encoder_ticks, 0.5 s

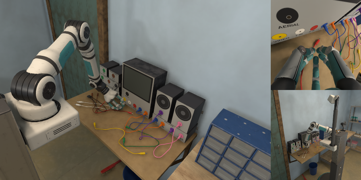R joints -29 63 99 102 -48 84, 589 91 56, 40 -60 -69, -91 -35 -22, 16, tips 0 -16 147, 15 -5 146, 10 13 147, -9 13 147, -16 -5 147. Torso joints 894. Base. Camera -96 -623 853, 63 55 -55, 69 -72 7
1714,2767,3179,3212,1507,3004,16,0,-16,147,15,-5,146,10,13,147,-9,13,147,-16,-5,147,894,0,0,2048

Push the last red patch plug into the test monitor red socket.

1735,2769,3175,3194,1513,3001,16,0,-16,147,16,-5,146,10,13,147,-9,13,147,-16,-5,147,894,0,0,2048
